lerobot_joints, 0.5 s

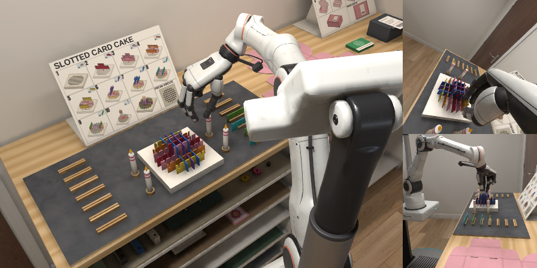R joints 20 26 80 12 102 -138, 630 -38 155, 2 11 -99, 20 97 12, 17, tips 21 47 177, 34 86 178, 9 85 178, -14 57 92, -31 57 82. Torso joints 440. Base. Camera -227 401 914, 67 -34 -66, -49 -87 -4
{"j1.pos": 19.8, "j2.pos": 25.6, "j3.pos": 80.1, "j4.pos": 11.7, "j5.pos": 101.9, "j6.pos": -138.4, "grip.pos": 12, "thumb_x.pos": 21.5, "thumb_y.pos": 47.4, "thumb_z.pos": 176.7, "index_x.pos": 33.7, "index_y.pos": 85.6, "index_z.pos": 177.8, "middle_x.pos": 8.9, "middle_y.pos": 85.4, "middle_z.pos": 177.9, "ring_x.pos": -13.9, "ring_y.pos": 57.3, "ring_z.pos": 92.3, "little_x.pos": -31.1, "little_y.pos": 56.6, "little_z.pos": 82.0, "t1.pos": 440.0, "forward.pos": 0.0, "left.pos": 0.0, "turn_left.pos": 0.0}

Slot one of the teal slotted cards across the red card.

{"j1.pos": 27.0, "j2.pos": 22.3, "j3.pos": 85.3, "j4.pos": 19.8, "j5.pos": 87.8, "j6.pos": -124.3, "grip.pos": 12, "thumb_x.pos": 21.0, "thumb_y.pos": 47.5, "thumb_z.pos": 177.1, "index_x.pos": 33.8, "index_y.pos": 85.9, "index_z.pos": 178.1, "middle_x.pos": 8.8, "middle_y.pos": 85.1, "middle_z.pos": 177.8, "ring_x.pos": -13.9, "ring_y.pos": 57.5, "ring_z.pos": 93.0, "little_x.pos": -29.8, "little_y.pos": 55.4, "little_z.pos": 84.2, "t1.pos": 440.0, "forward.pos": 0.1, "left.pos": 0.3, "turn_left.pos": 0.0}
